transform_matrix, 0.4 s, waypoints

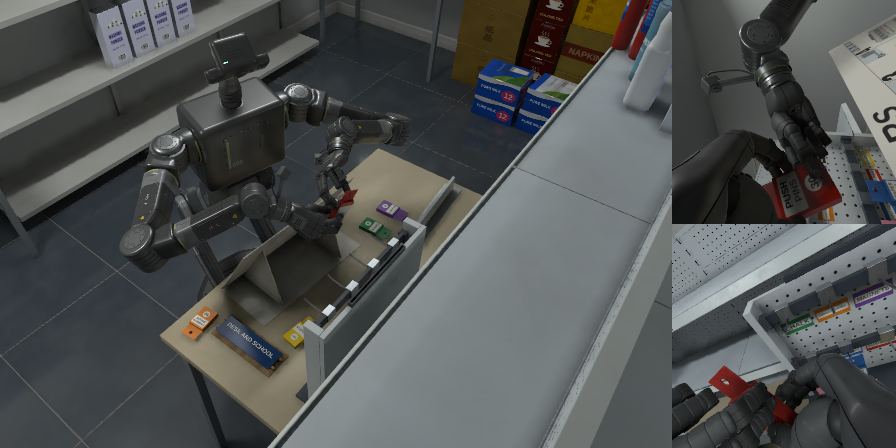R 504 22 301, -11 88 -46, 98 3 -18, 11, tips 15 33 125, 24 60 126, 6 59 126, -9 40 61, -21 40 55. L 498 48 332, 86 -13 -50, -9 91 -41, 45, tips 15 -15 124, 23 -75 125, 7 -75 125, -10 -43 56, -22 -42 50. Base. Camera 1291 -575 1279, -56 42 -71, 61 80 0
right matrix: 0.142 0.983 -0.112 0.504 0.472 0.033 0.881 0.022 0.870 -0.178 -0.459 0.301; gripper: 0.011; thumb: 0.015 0.033 0.125; index: 0.024 0.060 0.126; middle: 0.006 0.059 0.126; ring: -0.009 0.040 0.061; little: -0.021 0.040 0.055
left matrix: -0.506 -0.093 0.858 0.498 -0.394 0.909 -0.134 0.048 -0.767 -0.406 -0.497 0.332; gripper: 0.045; thumb: 0.015 -0.015 0.124; index: 0.023 -0.075 0.125; middle: 0.007 -0.075 0.125; ring: -0.010 -0.043 0.056; little: -0.022 -0.042 0.050
base: 0.000 0.000 0.000

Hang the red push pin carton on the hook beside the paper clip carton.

right matrix: 0.142 0.983 -0.113 0.504 0.471 0.033 0.881 0.022 0.870 -0.178 -0.459 0.301; gripper: 0.000; thumb: 0.016 0.045 0.121; index: 0.023 0.054 0.124; middle: 0.006 0.052 0.123; ring: -0.010 0.041 0.057; little: -0.021 0.041 0.052
left matrix: -0.506 -0.092 0.858 0.498 -0.394 0.909 -0.134 0.048 -0.767 -0.406 -0.496 0.332; gripper: 0.050; thumb: 0.015 -0.012 0.124; index: 0.024 -0.078 0.125; middle: 0.007 -0.078 0.126; ring: -0.010 -0.042 0.056; little: -0.021 -0.041 0.051
